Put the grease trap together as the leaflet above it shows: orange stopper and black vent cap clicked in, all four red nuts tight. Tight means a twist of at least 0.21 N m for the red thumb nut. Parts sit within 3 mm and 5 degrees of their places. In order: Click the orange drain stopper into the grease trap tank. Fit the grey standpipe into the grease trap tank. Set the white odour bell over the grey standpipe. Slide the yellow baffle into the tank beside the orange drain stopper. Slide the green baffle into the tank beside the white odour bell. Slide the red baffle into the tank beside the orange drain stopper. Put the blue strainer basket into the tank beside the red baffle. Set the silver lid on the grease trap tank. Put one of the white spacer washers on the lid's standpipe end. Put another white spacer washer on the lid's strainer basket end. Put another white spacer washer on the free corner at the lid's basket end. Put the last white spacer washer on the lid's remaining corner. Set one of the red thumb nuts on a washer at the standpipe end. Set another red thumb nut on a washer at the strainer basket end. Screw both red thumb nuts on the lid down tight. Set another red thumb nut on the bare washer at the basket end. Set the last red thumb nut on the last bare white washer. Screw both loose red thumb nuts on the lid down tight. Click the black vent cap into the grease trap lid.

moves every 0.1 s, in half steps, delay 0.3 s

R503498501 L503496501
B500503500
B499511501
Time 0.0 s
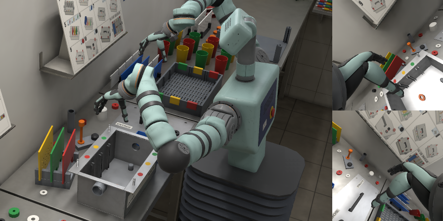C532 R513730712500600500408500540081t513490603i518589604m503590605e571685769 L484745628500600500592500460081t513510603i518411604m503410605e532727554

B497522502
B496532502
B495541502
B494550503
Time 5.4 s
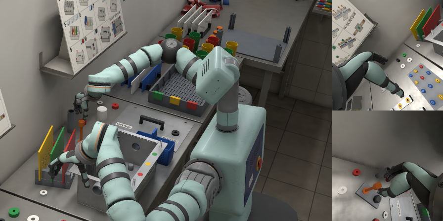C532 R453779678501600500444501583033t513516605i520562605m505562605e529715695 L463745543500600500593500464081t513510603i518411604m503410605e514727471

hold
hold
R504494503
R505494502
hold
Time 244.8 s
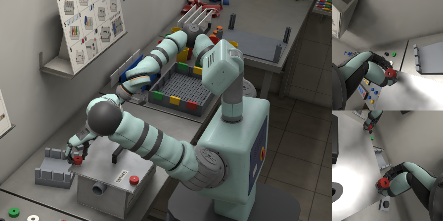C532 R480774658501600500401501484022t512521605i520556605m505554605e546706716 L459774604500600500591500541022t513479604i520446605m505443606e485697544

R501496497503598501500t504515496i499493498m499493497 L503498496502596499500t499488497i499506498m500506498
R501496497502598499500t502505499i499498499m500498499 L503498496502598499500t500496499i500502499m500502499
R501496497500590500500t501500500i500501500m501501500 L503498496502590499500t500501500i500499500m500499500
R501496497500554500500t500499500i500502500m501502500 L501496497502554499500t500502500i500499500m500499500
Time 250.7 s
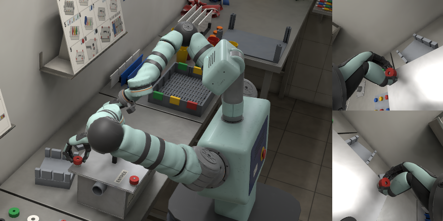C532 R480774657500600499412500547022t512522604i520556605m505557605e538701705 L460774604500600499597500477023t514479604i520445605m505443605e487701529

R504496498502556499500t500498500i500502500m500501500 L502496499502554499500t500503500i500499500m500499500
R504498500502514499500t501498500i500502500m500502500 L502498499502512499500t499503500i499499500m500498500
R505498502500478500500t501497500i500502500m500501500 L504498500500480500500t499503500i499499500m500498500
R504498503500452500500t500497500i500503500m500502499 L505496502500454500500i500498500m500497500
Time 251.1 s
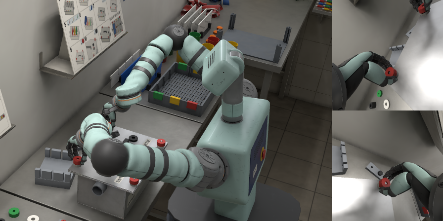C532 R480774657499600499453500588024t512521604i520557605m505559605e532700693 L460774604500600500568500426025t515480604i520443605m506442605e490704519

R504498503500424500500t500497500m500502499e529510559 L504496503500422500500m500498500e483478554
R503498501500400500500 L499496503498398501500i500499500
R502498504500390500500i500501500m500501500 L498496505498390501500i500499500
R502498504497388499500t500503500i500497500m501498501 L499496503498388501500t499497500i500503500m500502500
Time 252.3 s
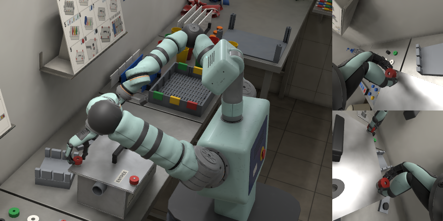C532 R480774657500600500407500463025t512519604i520556605m506557605e549708719 L459774604500600500580500560025t512483604i520447606m506444605e484697551

R504498498501542497500i499490497m499491497 L501498497500542500500t502481495i498510496m499508496
R503498496501578497500t503520494m500491497 L503496496500580500500t501488498i499508498m500506498
R502496495500594500500i498489497 L503496494500596500500t501486497i499508498m500507498
R502496495501598502500 L503498496502598499500t500484496i498509498
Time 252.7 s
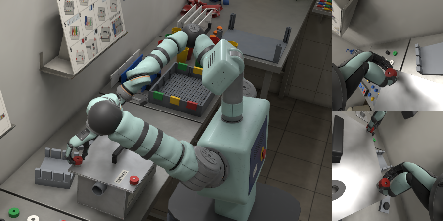C532 R480774657500600500405500469022t512522604i520556605m505556604e549708719 L459774604500600500584500554021t513479604i520446605m505444605e484697550

R501496497501600502500 L503498496502598499500t499482494i498511496m500508497
R501496497502600499500t504515496i499492498m500493498 L504498495500600500500t499486497i499508498m500506498
R503496496502598499500t501505499i500497499m500498499 L504498495500600500500t500496499i500503499m500502499
R504496498502590499500t500499500i500501500m500501500 L503498496502592499500t500501500i500499500m499500500
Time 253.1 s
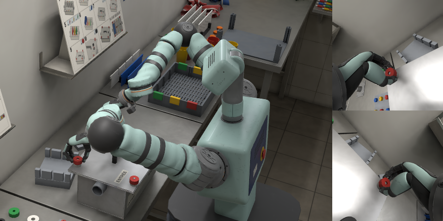C532 R480774657500600499412500547021t511522604i520556605m505556605e538702705 L460774604500600500597500476021t514479604i520446605m505445605e487700529

R504496498500556500500i500501500m500501500 L503498496503556501500t500502500m500499500
R504498498501514502500t500498500i500502500m500502500 L503498496503514501500t499503500i500499500m500499500e504498498
R504498500500480500500t501498500i500502500m500501500 L503498501500480500500t499503500i500499500m500498500
R504496500500454500500t501496500i500504500m500503500 L503496501499452498500t499505500i499495499m500496499
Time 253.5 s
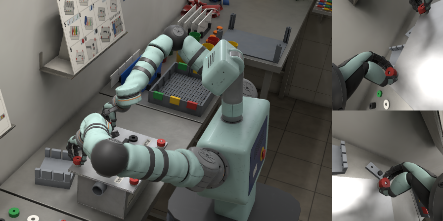C532 R480774657500600499455500589025t510521604i521557605m505559605e531700692 L460774603500600500565500424024t515480604i521443606m505443605e491705517

R503498501500424500500i499504500 L501496502499422498500t499503500i499494499m500495500
R500498500500400500500t500497500m500503499 L500498500498398501500i499494499
R501498502500390500500i500501500m500501500 L499498503499388503500i499497500m500498501
R505498504499388498500t502503500i500497500m501497500 L500496504499388503500t499497500i500502500m500502500
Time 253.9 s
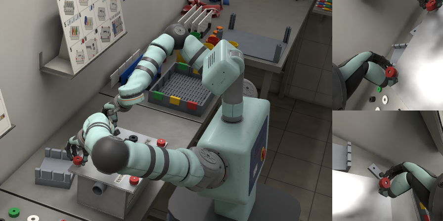C532 R480774656500600500434500575030t511518604i521561605m505561605e533700695 L460774603501600500582499443031t514483604i521440605m505440605e490703519

R505498504497388499500t502505500i500495500 L502496504498388501500t499495500i500504500m500505500
R503496501498396501500i499495500m500495500 L503496501498394501500i500504500
R500494500499438503500t501504500i500495500m500495500 L502496499498434501500t500501500i500504500m500505500
R499496498496480502500t500501500i500495500m500495500 Li500504500m500505500
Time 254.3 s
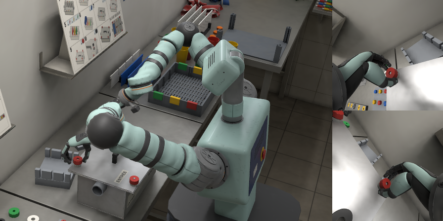C532 R480774657501600500400501490029t512519604i520560605m506561605e546706715 L459774603500600500594500534032t513483604i520438605m505439605e485698543

R500496496498496501500t499499500i500495500m500499500 L502498495i500504500m500505500
Rt499507499i499497499m500498499 Li500504500m500505500
R502498499500508500500t500516496i499495498m500495498 L502498499500506500500i500504500m500505500
R503498501499542498500t502523493i499493497m499492496 L503498501500542500500i500504500m501500500
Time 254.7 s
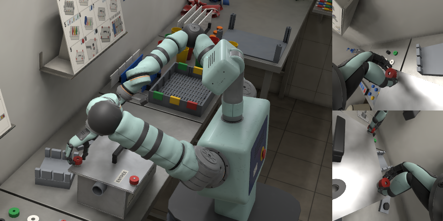C532 R480774657500600500407500463024t514519605i520556606m506557605e549708719 L459774604500600500580501560028t512483604i520442605m505444605e484698550

R501496502499578498500 L503498501500580500500i500504500m500499499
R500496500502594499500i498491498m499490497 L504498500500596500500t500496500i500501500m500503499
R498496501503598501500t501519494m500490497 L504498500502600499500t501489498i499504498m500508497
R501496502501600502500 L504498500501598497500t501482496i499508497m500511496
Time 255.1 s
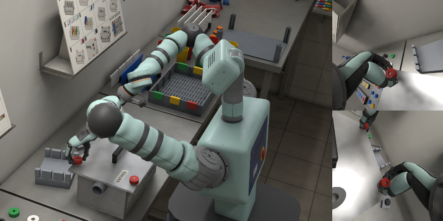C532 R480774657501600499400501493021t514522604i520555605m505557605e546706716 L459774603500600500595501532026t513484604i520446605m505445606e485697543

R501496502500600500500t501515496i499493498m500493498 L505498502500598500500t501485497i499508498m500509497
R504496503500598500500t501505499i500498499m500498499 L507498501500598500500t500497500i500503500m500502500e522522430
R505496502500590500500t501500500i500501500m500501500 L507498501502592499500t500503500i500499500m499499500
R505496502502554499500t501499500i500502500m500502500 L505496502502556499500t500504500i500499500m499498500
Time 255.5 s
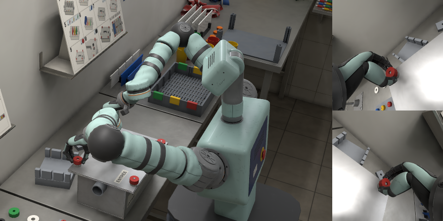C532 R480774657500600499423500564021t513521604i520554605m505556605e536701701 L459774603500600499590500457021t513480604i520445605m506447605e488702524

R504496500502512499500t501499500i500502500m499502500 L504498500502512499500t500505500i500499500m500498499
R505498502500478500500t500498500i500503500m499502500 L505498502499478498500t500504500i500498500m500497500
R505498502500452500500t500496500i500506500m500504500 L505496502500452500500t500504500i500497500m500496500
R504498503500424500500 L504498503500422500500t500501500i499497500
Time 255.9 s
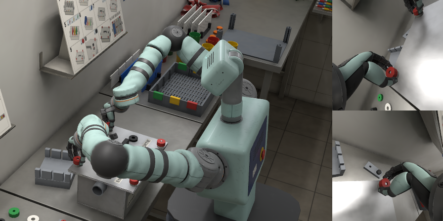C532 R480774657500600500457500590025t513520604i520556605m505559605e531700692 L459774603500600500564500423026t513482604i521443606m505444606e491704518

R501498502498400501500t499497500m501502500 L499498503500398500500t500499500e476472578
R501498502497388499500 L497496504498388501500i500497500m500497500
R504498503499386498500t499504500i500497500m500497500 L499496503498386501500t500497500i500505499m500504499
R504498503500388500500t500506500i500495500m500495500 L501496502498386501500t500495500i500507499m500506499
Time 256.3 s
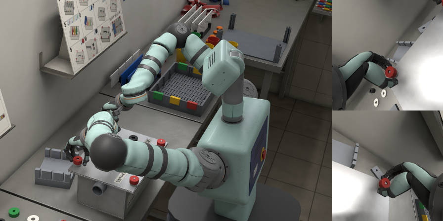C532 R480774657500600500415500553033t513517604i520562605m505563605e537701703 L460774603501600501595500470033t513485604i520439606m505440606e488701527

R502496499498396501500i500495500m500495500 L502496499498394501500i500506500
R501496497496436502500t500505500i500495500m500495500 L504496498498434501500t500496500i500504500m500505500
R499494498497478504500t500499500i500494500m500494500 Lt500501500i500504500m500499500
Ri500499500m500497500 L503498496500496500500i500505500
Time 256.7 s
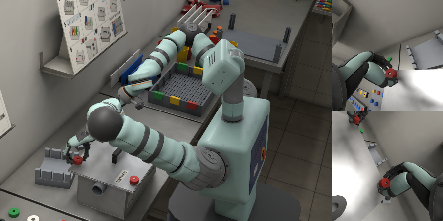C532 R480774657501600501402501481027t513520605i520559605m505559605e546705715 L459774604500600500590500543026t513482604i520444605m505444605e485698544

Rt499509498i499497499m500497499 L503498496t500495500i499502500m500503499
Rt500518495i499495498m500495497 Lt501487498i499505498m500507498
R504498500500506500500t501524493i499491497m500492496 L504498498500508500500t501480495i498508497m500510497
R502498499499542498500t501522493 L504498498500542500500t502480494i498510496m500510496
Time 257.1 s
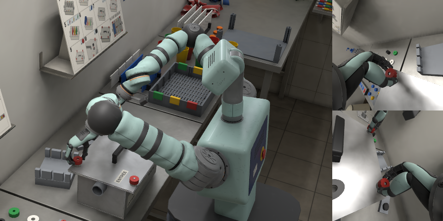C532 R480774657500600500407500463024t514519605i520556605m505555606e549708719 L459774603500600500580500560025t513482604i521447606m505443605e484697551

R501496497501580497500i499490497m499490496 L504498498500580500500t501483495i498509497m500509497
R500496496502594499500i498490497 L504498498500598500500t500482494i499510496m500510496
R501496497501598502500 L504498498500602500500t499482495i499510497
R502496499501600502500 L504498498500600500500
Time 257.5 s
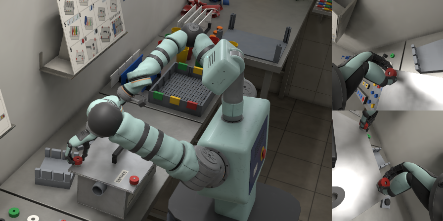C532 R480774657501600499400501494021t514522604i521555605m506556605e546706715 L459774604500600500595500532021t514479604i520446605m505445605e485697544

R502496499502598499500t501516495i499493498m500492497 L505498497500600500500t499487497i498507498m499507498
R502496499502598499500t501505499i500498499m500497499 L505498497502602499500t500495499i499503499m500503499
R502496499502590499500t500499500i500501500m500501500 L504498495502594499500t500501500i500500499m500499500
R504496498500554500500i500502500 L503496496502556499500t500502500i500499500
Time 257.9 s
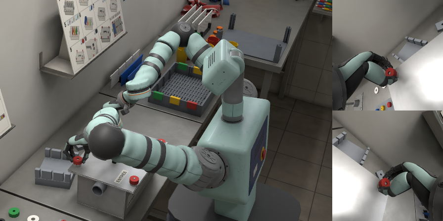C532 R480774657500600499417501556021t513522604i520555605m505556605e538701705 L460774604500600499594500466021t515479604i521446605m506445605e487700529

R504496498500514500500t501499500i500502500m500502500 L504496498502514499500t499503500m500499500
R505498502500480500500t501498500i500502500m500502500 L505498502500478500500t499503500i500499500m500498500
R505498502500452500500t500495500i500505500m500504499 L503498501500452500500t499504500i500496500m500495500
R503498501500422500500t500496500 L501498502500422500500t499502500i499495499m500495499e484478551
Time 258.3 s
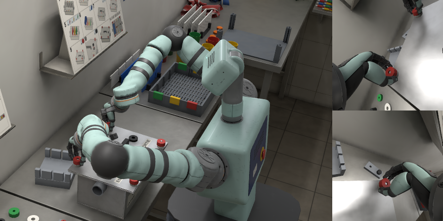C532 R480774657500600499456500590025t512520604i520557605m505559606e531700692 L460774603500600500563500423025t515480604i521443605m506443605e491705517

R501498502500400500500 L501496502500398500500t499501500i499495499
R504498503500390500500 L499496503498386501500t499501500i499497500m500499500
R504498503500388500500t500504500i500498500m500498500 L500496504498384501500t499497500i500502500m500502500
R503498501497386499500t500506500i500496500m500496500 L501496502498384501500t499495500m500504500
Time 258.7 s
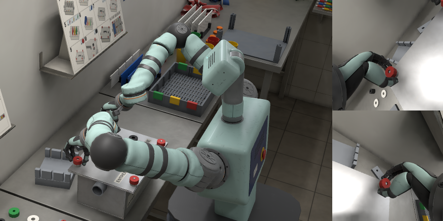C532 R480774656500600500415500553033t513516604i520562605m505563605e537701703 L460774603501600501595499469033t514483604i520438605m506437605e488701527

R502496499498394501500i500496500 L502496499498394501500i500504500m500505500
R500494500497436504500t499500500i500496500m500496500 L502496499498434501500t500501500i500504500m500504500
Rt500499500i500496500m500496500 Lt501501500i500504500m500504500
Ri499500500m500496500 Li500504500m500504500
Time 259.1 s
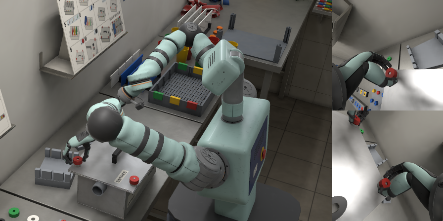C532 R480774657501600500402501481028t513519605i520559605m505560605e546706715 L459774603500600501590499543030t512482604i520439605m506439605e485698543

R503496496500500500500i500501500m501496500 Li500504500m500504500
Rt500502500i500499500m501501500 L504498498i500504500m500504500
R502498499500506500500t501509498i500496499m500498499 L504498500500506500500i500504500m500505500
R504498498501542497500t501514497i499493499m500496498 L503498501500542500500i500504500m500499500
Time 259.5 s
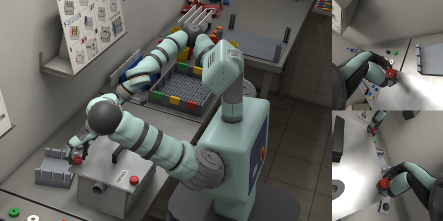C532 R480774657500600500407500463026t513518605i520557605m505556605e549708719 L459774603500600500580500560026t513483605i520444605m506445605e484697551

R504498498501580497500t501510498i499496499 L502498499500582500500t500492499i499502500m500503499
R503496496501596502500t502510498i499495499m500495499 L505498497500598500500t501484497i499505498m499507497
R503496496501598502500t503512497i499494498m499494498 L505498497500600500500t501478494i498508497m499510496
R501496497501600502500t503514496i499492498m499493497 L504498498502602499500t500481495i499510497
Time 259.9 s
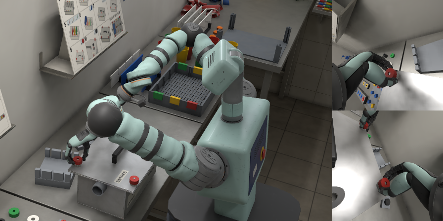C532 R480774657501600500401501484023t512521604i520556605m506557605e548707717 L459774604500600500591500540025t513483605i520447605m506445606e484697548

R501496497502600499500t503511498i499494499m500494498 L504498495502602499500t500485496i499508498m500509497
R501496497502600499500t501504500i500498500m500498500 L504498495500602500500t500495499i500503499m500503499
R504496498503592501500t500499500i500501500m501501500 L504498495500594500500t500501500i500499500m500499500
R504496498501556502500t500499500i500502500m500502500 L503496496502558499500t499503500m500499500e510508477
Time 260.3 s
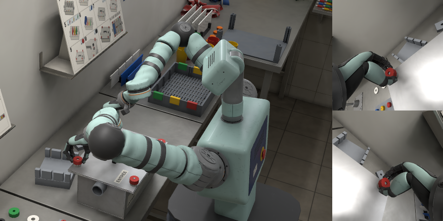C532 R480774657500600499417501556022t511521604i520556605m505556605e538701705 L460774604500600500594500465021t514480604i520446605m505445605e487701529

R504498498500514500500t501498500i500502500m500502500 L501496497502514499500t499503500i499499500m500499500
R504498500500480500500t501497500i500503500m500502500 L504498500502478499500t499503500i499499500m500498500
R503496501500454500500i500504500m500503500 L505498502500452500500t499504500i499495499m500494499
R503496501500424500500 L501498502500420500500t499502500i500494499m500493499
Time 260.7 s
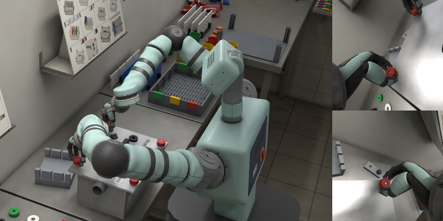C532 R480774657500600499456500590026t511520604i520558605m505559605e531700692 L460774603500600500562500422026t515481604i521443606m505443606e491704518

R501498502500400500500i500501500 L498496501500396500500m500495499
R502500504500390500500t500499500i500501500 L499496503498388501500m500499500e476466601
R504498503498386501500t501504500i500496500m500497500 L500496504498384501500t499496500i500502500m500503500
R504496503497386499500t501505500i500494500m500495500 L501496502498384501500t499495500i500504500m500504500
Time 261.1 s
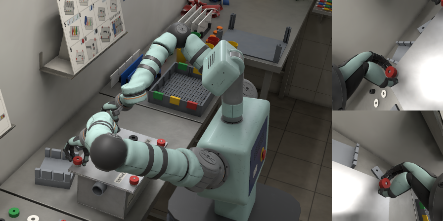C532 R480774656500600500421500562032t512517604i520562606m505562605e535700698 L460774603501600500591499459034t514485604i520438605m505437605e489703522

R503496501498396501500t501505500m500495500 L503496501498392501500m500504500
R500496500497436504500t501504500i500494500m500495500 L504496498498432501500t500501500i500504500m500504500
R499496498498478501500t500499500i500494500 Li500504500m500504500
R500496496500496500500t499504499i499497499m500498499 Lm500504500
